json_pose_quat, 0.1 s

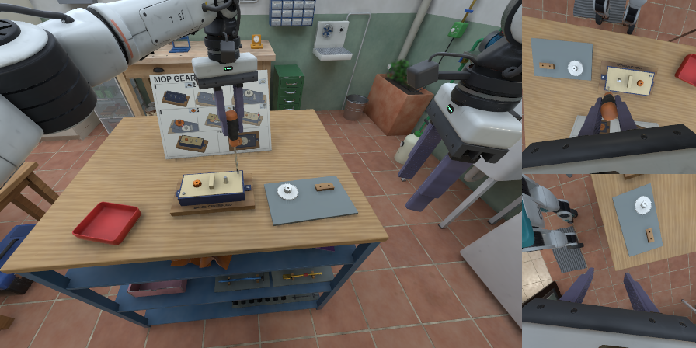R 410 -270 1090, 0 0 -100, 96 -27 0, 71. L 607 94 1087, 0 0 -100, -41 91 0, 29. Camera 152 3 1368, 71 2 -70, 3 -100 0
{"right": {"position": [0.410, -0.270, 1.090], "rotation": [0.001, 0.798, 0.603, -0.001], "gripper": 0.071}, "left": {"position": [0.607, 0.094, 1.087], "rotation": [0.002, 0.212, -0.977, 0.000], "gripper": 0.029}}

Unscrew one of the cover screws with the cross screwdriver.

{"left": {"position": [0.609, 0.095, 1.088], "rotation": [-0.002, -0.035, -0.999, 0.000], "gripper": 0.000}}
